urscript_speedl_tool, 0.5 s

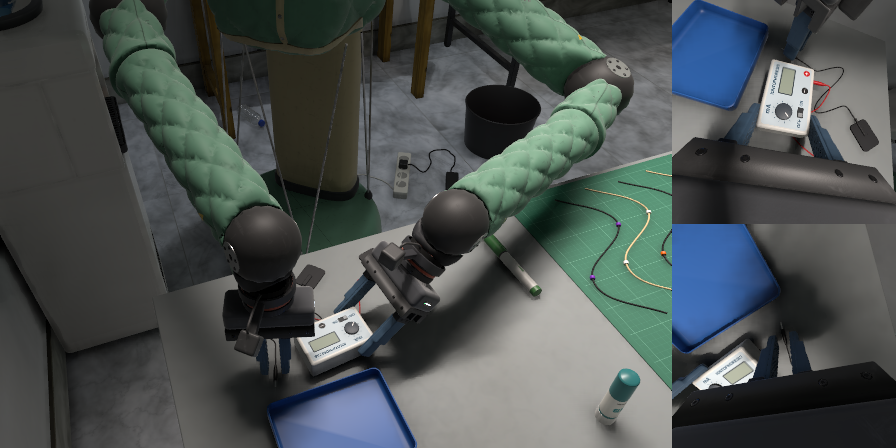R -83 687 445, 0 99 -12, -100 -1 -7, 17. L 28 687 504, -63 70 -32, -46 -1 89, 65. Camera 711, 0 69 72, 100 0 0

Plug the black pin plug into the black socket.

speedl(in_tool([-0.004, 0.001, 0.020, 0.00, 0.00, 0.00]), a=5) # right
rq_move(255) # right
speedl(in_tool([0.001, 0.001, 0.000, 0.00, 0.00, 0.00]), a=5) # left
rq_move(128) # left
